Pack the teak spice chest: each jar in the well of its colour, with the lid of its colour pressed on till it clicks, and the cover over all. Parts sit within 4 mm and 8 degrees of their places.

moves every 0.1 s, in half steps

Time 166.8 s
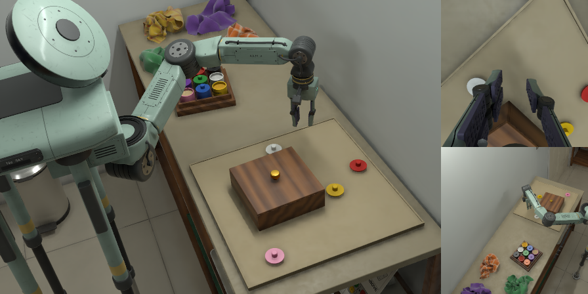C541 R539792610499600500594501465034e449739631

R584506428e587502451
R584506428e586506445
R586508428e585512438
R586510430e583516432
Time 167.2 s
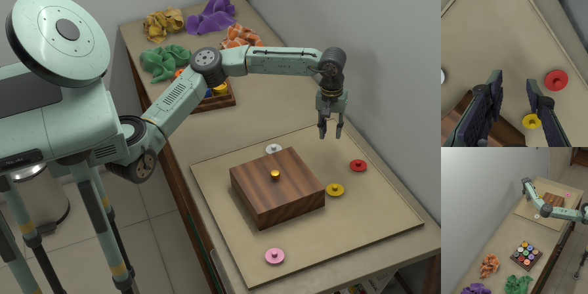C541 R557794594499600500594501465034e469741619

R581514434e578518427
R579524433e573522422
R567536446
R539538468
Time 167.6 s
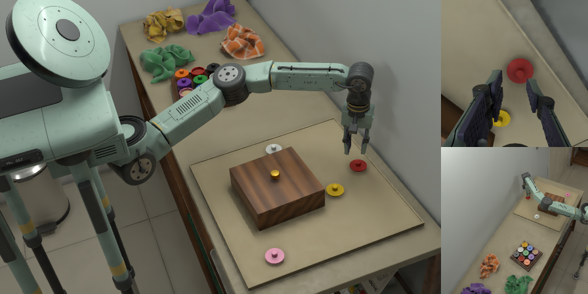C541 R573799581499600500594501465034e485746602

R516536488
R502520502
hold
R500500502
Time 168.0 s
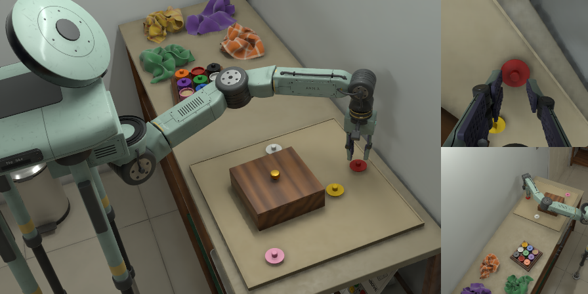C541 R573803580500600500594500465034e486748601

hold
hold
hold
R500512500
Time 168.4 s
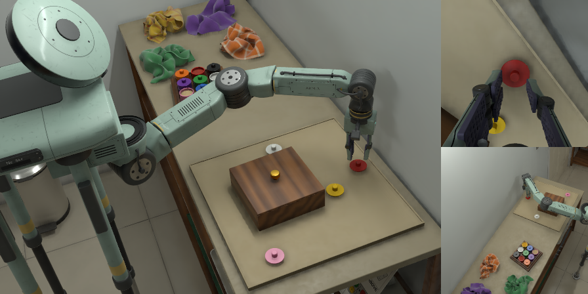C541 R574803580500600500594500465034e486748601

R502524502
R502532502
R500532502
R500526500
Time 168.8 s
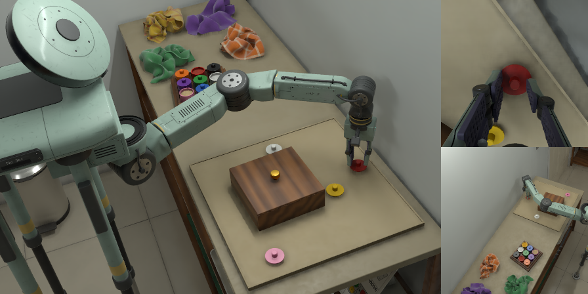C541 R574809581500600500594500465034e486752602

R500516500
hold
hold
R500500500
hold
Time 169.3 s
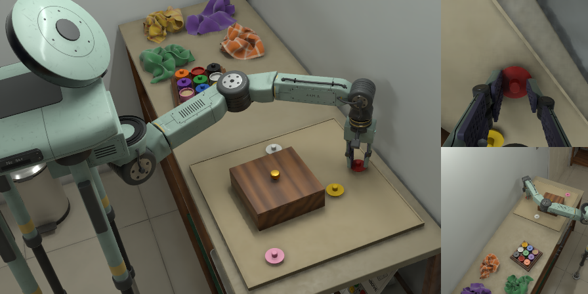C541 R574811581500600500594500465034e486753602

hold
hold
R500500500500500500467
hold
hold
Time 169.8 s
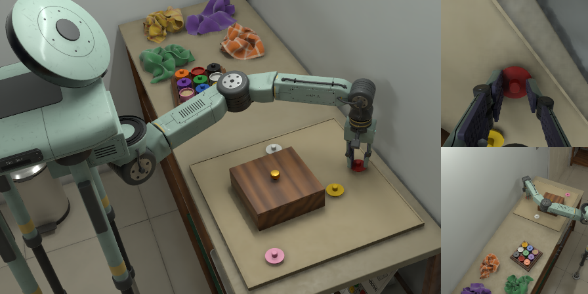C541 R574811581500600500594500465030e486753602

hold
hold
hold
hold
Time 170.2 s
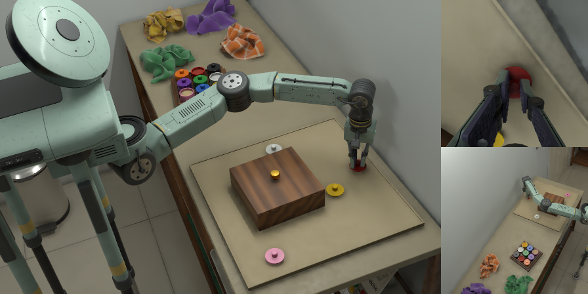C541 R574811581500600500594500465014e486753602

hold
R497490504
R493474507e493482505
R476464525e476470525
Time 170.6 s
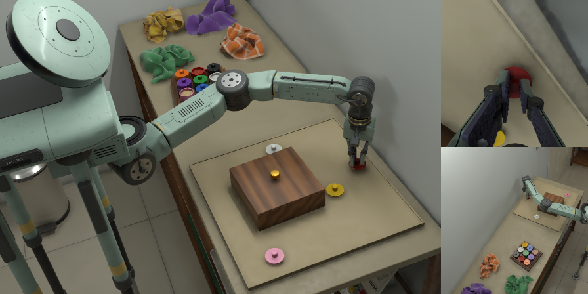C541 R573809582500600500594500465014e485751603

R452462551
R432466572500498500500
R425474579
R423480581500498502500e425480567
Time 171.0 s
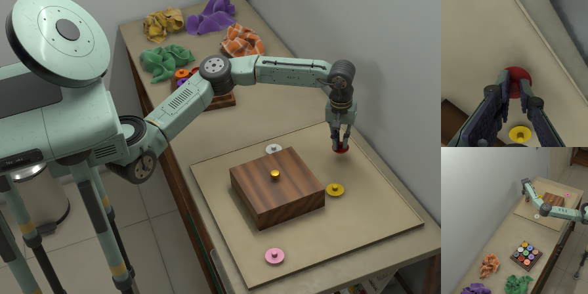C541 R560802595501600500594499466014e472746617

R422484583e424480559
R424486583498498502500e423484553
R422488583
R425486579500498502500
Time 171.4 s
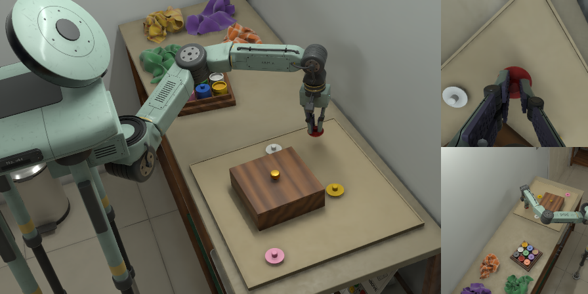C541 R543798613501600500594499467014e454742630

R423486581e419490536
R425486581500498502500e422490530
R422486583e421492526
R425488579e426496521
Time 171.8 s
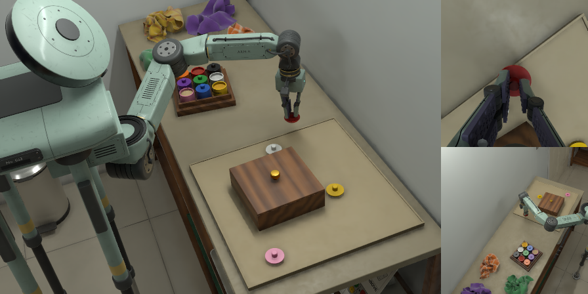C541 R527795631500600500595500468014e437740637

R423488581500498502500e425494517
R425486579
R422486583
R425488579502498500500
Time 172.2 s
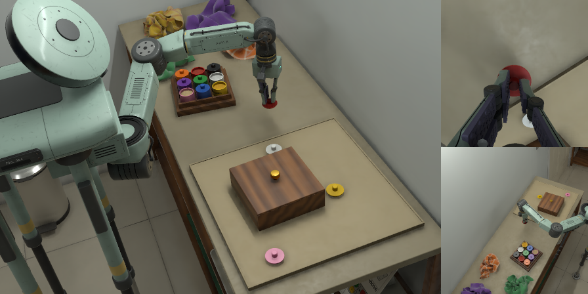C541 R510792648500600499595500469014e420740640

R425488581e437496502
R425486579500498500500e443494499
R425486579e449500500
R425488581500498502500e456502499
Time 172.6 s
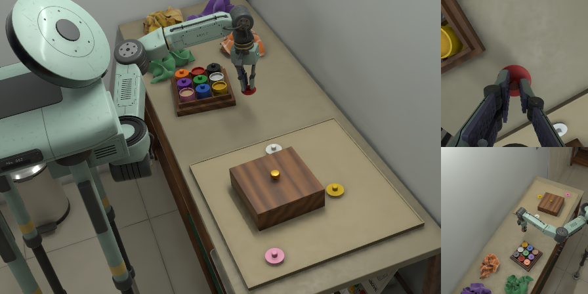C541 R493789666500600500595500470014e407740641

R425488581e460498496
R425486579502498500500e464500496
R425486579502498500500e468502497
R423486581e476502498
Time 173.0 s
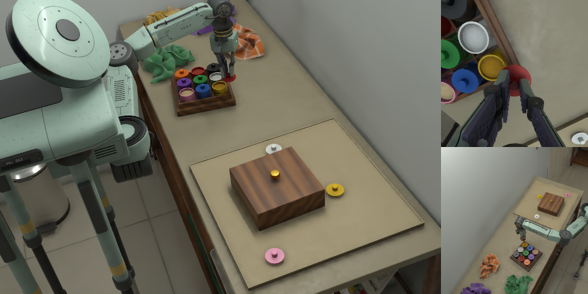C541 R476787684500600500596500471014e399741640

R425488581e482500497
R425490581502498500500e490500498
R425490579e498502502
R427498576502498500500e501508504
